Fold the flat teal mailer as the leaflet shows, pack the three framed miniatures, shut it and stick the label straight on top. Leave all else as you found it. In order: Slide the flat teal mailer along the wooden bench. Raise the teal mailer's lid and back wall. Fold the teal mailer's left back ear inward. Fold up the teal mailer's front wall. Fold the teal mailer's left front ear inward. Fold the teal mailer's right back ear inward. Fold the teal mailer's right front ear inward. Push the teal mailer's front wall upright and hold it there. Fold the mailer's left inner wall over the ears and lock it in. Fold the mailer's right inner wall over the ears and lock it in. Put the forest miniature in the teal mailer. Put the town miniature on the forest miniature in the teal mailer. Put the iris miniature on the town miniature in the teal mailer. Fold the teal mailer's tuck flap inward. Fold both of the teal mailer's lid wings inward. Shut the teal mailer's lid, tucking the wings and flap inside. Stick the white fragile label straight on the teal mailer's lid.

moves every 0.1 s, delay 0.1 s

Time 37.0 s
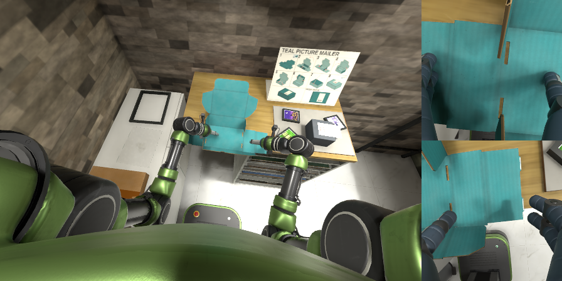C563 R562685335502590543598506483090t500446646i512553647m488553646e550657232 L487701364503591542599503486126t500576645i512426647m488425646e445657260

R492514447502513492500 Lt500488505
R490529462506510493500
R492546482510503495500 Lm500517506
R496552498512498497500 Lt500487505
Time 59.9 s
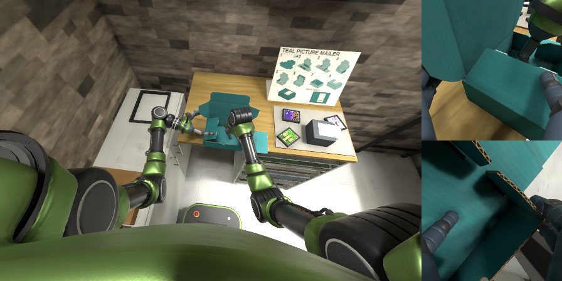C563 R532696345527594478559466426087t500449646i512553647m488553647e546653262 L491679366587532537537507407123t500571646i512431647m488431646e441654275

Rt500499501
Lt500500499i500502501
Rt500498500 L503502500503500502500
R502507496498501499500t500497500m500495500 L505507504507501504500
R502508496499501500500 L507511506510502506500
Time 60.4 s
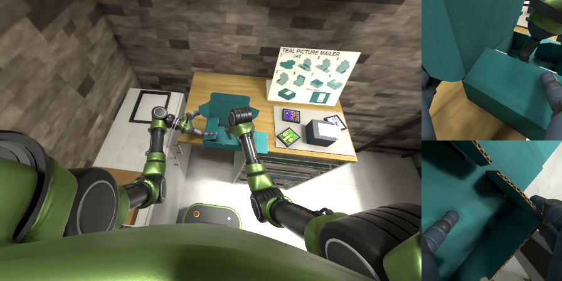C563 R532696346526594478559466426087t500449646i512553647m488552647e546653262 L491679366587532537536509407124t500571645i512431647m488431646e442654276

R502508495500501500500t500496500 L508515507510502508500t500499501i500503501
R502508496500501500500 L506516505504500508500t500500501i500502501m500499500
R502507496t500495500m500497500 L502514502496495507500i500501501
Rt500494500 L498511499489492506500t500500501m500499500
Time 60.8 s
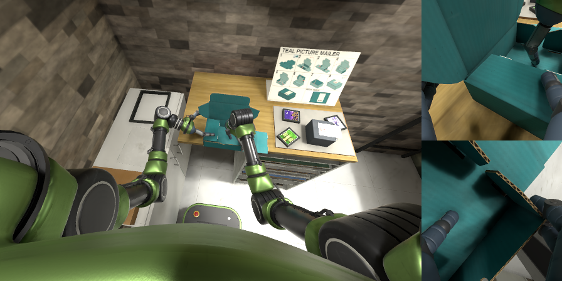C563 R532697345524595480558469425086t500449646i512553647m488551647e547654260 L493684368585536539535517408126t500573645i512430647m488430646e442653277

Rm500498500 L496509497485489506500t500499501
Rt500493500 L495508496483489505500i500501501
Rm500499500 L495507495483488505500
L496506496486490504500i500499499
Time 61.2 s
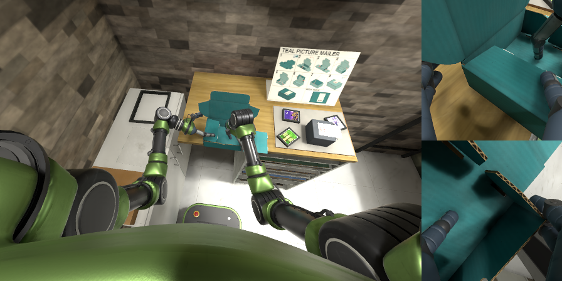C563 R532697345524595480558469425087t500448646i512553647m488551647e547654260 L491687367578548541545503411124t500571646i512431648m488429646e442654274

Rt500492499m500500501
L499502498
hold
Rt500491500m500500499 Li500499500
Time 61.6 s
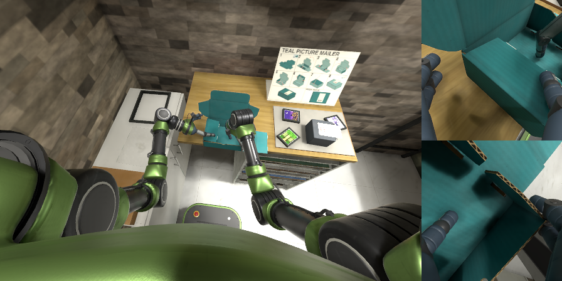C563 R532697345524595480558469425087t500448645i512553647m488552647e547654260 L490688367574553541550497413124t500571646i512430646m488429646e442655273

Rt500491499m500500499 L500500499500500500500
hold
Rt500490499m500501500 Lt500499499i500503500m500503500
L500500500500497500500t500496501i500505501m500505501
Rt500490499 L500501500499494500500t500488503i500511503m500511503
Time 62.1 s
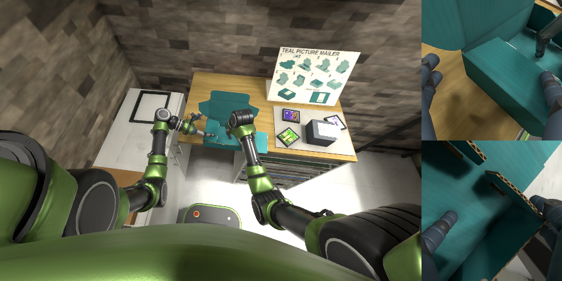C563 R532697345524595480558470425088t500448645i512553647m488552646e547654260 L490688367574553541550497414123t500570646i512430647m488430646e442655273

Rt500489499m500501500 L500501501499492500500t500478504i500517503m500517503
L501500501499491500500t500476503i500518503m500518503
L501500502499491500500t500477501i500516501m500516501
Rt500489499 L500501501498491501500t500483499i500511500m500511500
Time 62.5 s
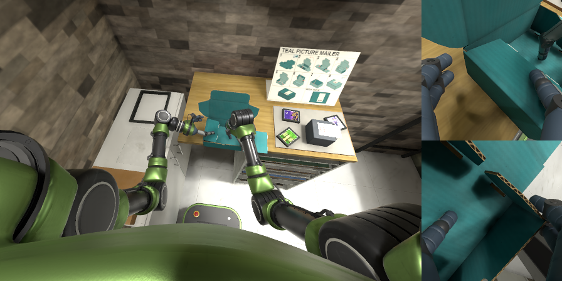C563 R532697345524595480558470425089t500447645i512553647m488553647e547654261 L490688367571553546556495417091t500555649i512446650m488447650e442655270

L500501502499491501500t500486498i500509499m500509499
L500501502499491500500t500492498i500505498m500505498
Rt500489499 L500501502499490500500t500518496i500486497m500486497
L500501502498490500500t500516497i500491498m500490498
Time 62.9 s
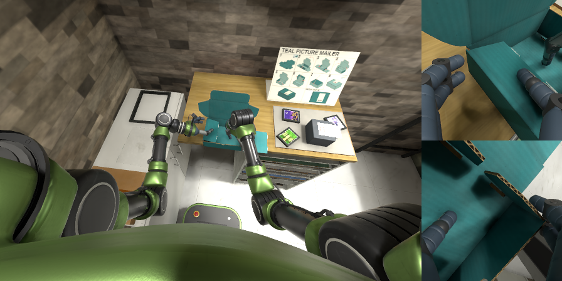C563 R532697345524595480558470425089t500447646i512553647m488553647e547654261 L490688367566555552565494424065t500541647i512459649m488459649e442656265

L501501501498491500500t500520496i500489498m500489498
Rt500488499 L501501500498491500500t500509497i500498499m500498499
L501501500499491500500
L501501500499491500500t500496501i500504500m500504500
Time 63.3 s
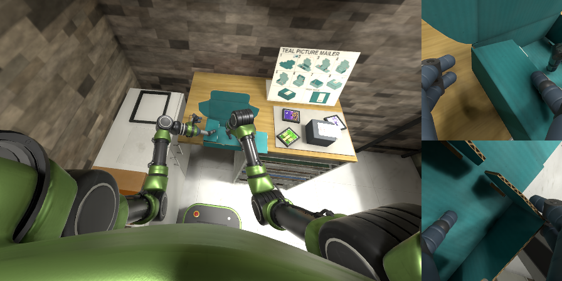C563 R532697345524595480558470425089t500447646i512553647m488553647e547654260 L490689367561556557572492431096t500560644i512447647m488447647e443656262

L501501500499491500500t500491502i500503500m500503500
Rt500488498 L502501501499491500500t500483502i500508500m500509500
Rt500488498 L502500501498490501500t500475501i500515500m500515500
L502501500498490501500t500474498i500517499m500518499
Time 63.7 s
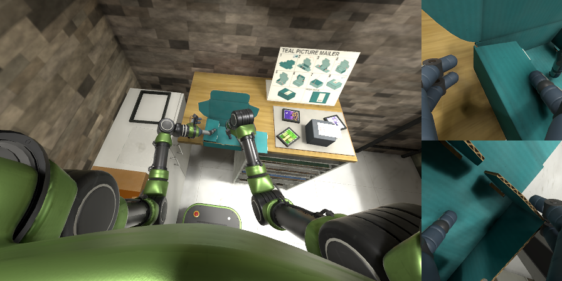C563 R532697345524595480558470425090t500446646i512553647m488553647e547654261 L490689368554557562579491440080t500550645i512453647m488454647e443657257

Rm500499500 L502501501497490501500t500476496i500518498m500518498
Rt500488498 L502501501497490501500t500504500i500497500m500497500
Rt500488498 L502502501496490502500t500511502
Rt500488498 L502501501495490502500t500510503i500495501m500495501
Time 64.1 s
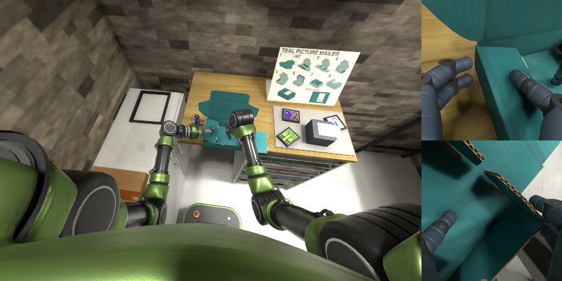C563 R532697345524595480558470425090t500446646i512553647m488553646e547654261 L491689368547559566585490448046t500531644i512468646m488469646e443657255

L504501501495489502500t500506501i500499500m500498500
L504500501494489502500t500498500i500503500m500503500
L505500500494489503500t500493499i500505500m500505500
L505501500494489503500t500484497i500510498m500511498
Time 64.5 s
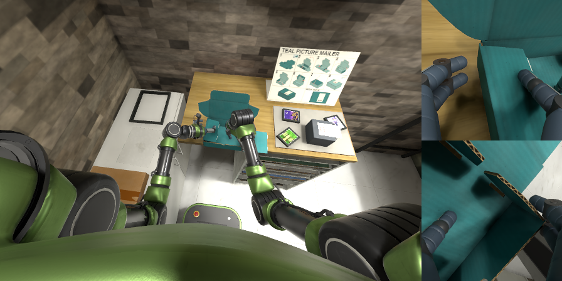C563 R532697345524595480558470425090t500446646i512553647m488553646e547654261 L492689368538564567591489459063t500542646i512462647m488463646e443657253

Rm500499501 L505502501494489503500t500476495i500517497m500517497
L504504501495489504500t500475493i500518496m500518496
L503507501498490505500t500483496i500514498m500513498
Rt500488498m500499500 L502510500501491505500t500506503i500495502m500495502
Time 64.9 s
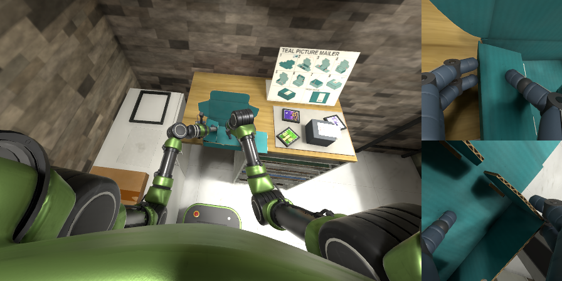C563 R532697345524595480558470425090t500446646i512553647m488553647e546654261 L493689368527569567595490472027t500522642i512478644m488478644e442657252

L502514499503492506500t500513505i500492503m500492503
L502517499504493506500t500511505i500495503m500495503
L501516501504494505500t500505503i500499501m500499501
L499516501504495504500t500503501i500504500m500504500
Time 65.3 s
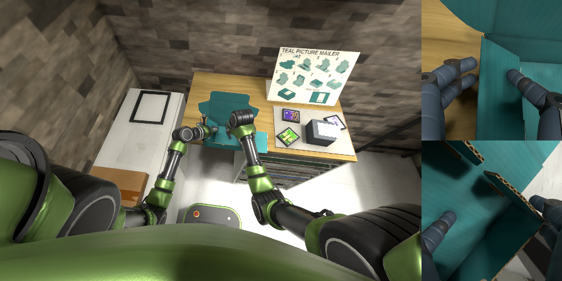C563 R532697345524595480558469425090t500446645i512553647m488553647e547654261 L493692368516569570598496481038t500528645i512473647m488473647e442657250

L497516501t500496499i500503499m500503499
L496515500503499501500t500493498i500504499m500504499
L496510502502500499500t500492498i500504499m500504499
Rm500500499 L497505503501501498500
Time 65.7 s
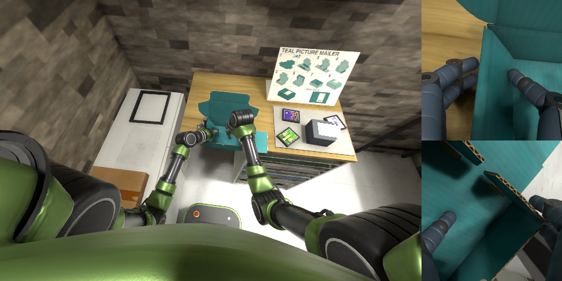C563 R532697345524595480558469425090t500446645i512553647m488553647e547654261 L493697368511567574599500485033t500527645i512476646m488476646e441657249

L497501504501501497500t500498500i500501500m500501500
L497498505t500502501i500502501m500502501
L497497506501500497500i500503501m500503501
L497496506501500497500i500504500m500504500
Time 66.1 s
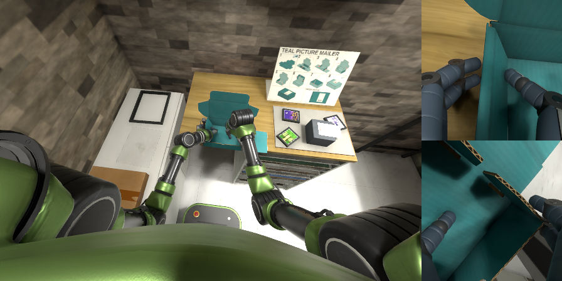C563 R532697345524595480558470425091t500445645i512553647m488552646e546654261 L492698369513566574599497485029t500524645i512479646m488479646e441657248

L497496506501500497500i500505500m500505500
Rt500490499m500500501 L497496505501500497500i500505500m500505500
Rt500491499 L498496504500500496500t500499500i500505500m500501500
Rt500492499 L499497503500500495500t500494498i500503498m500504498
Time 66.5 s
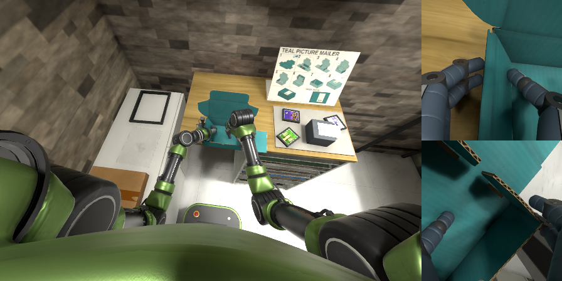C563 R532697345524595480558470425092t500443645i512553647m488553646e547654261 L491696370516564575599494484028t500528646i512483647m488483647e442657249

Rt500493499 L499497502499500494500t500483494i500510495m500511495
L499498502499500494500t500474489i500516492m500518492
Rt500494500 Lt500475490i500518493m500520492
Lt500482493i500518493m500520492
